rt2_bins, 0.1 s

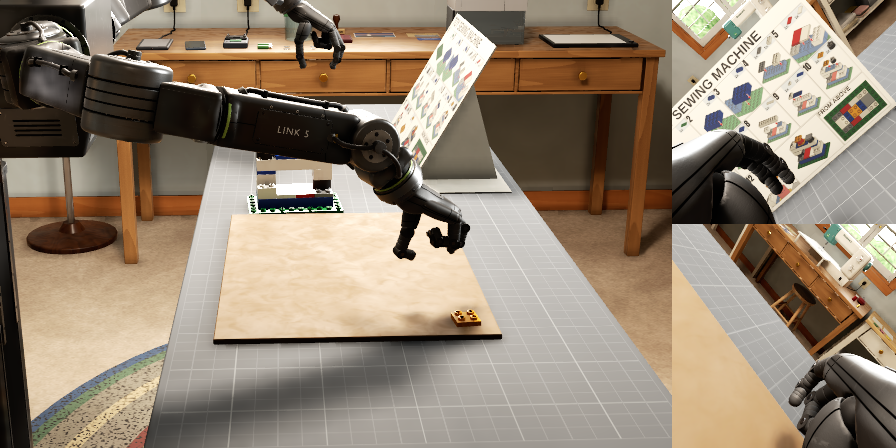R 600 -367 70, 2 3 -100, 96 28 3, 30, tips 12 10 91, 13 68 92, 5 36 62, -8 34 55, -18 32 50. L 483 339 203, 0 0 -100, -100 1 0, 44, tips 13 -11 104, 20 -67 105, 5 -67 105, -9 -34 55, -18 -32 50. Base. Camera 392 -1668 565, 6 94 -32, 100 -6 0

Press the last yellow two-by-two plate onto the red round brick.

0 134 114 123 128 128 118 160 128 128 128 128 128 128 128 128 128 128 128 128 128 128 128 128 128 128 128 128 128 116 128 128 128 128 128 128 128 128 128 128 128 128 128 128 128 128 128 128
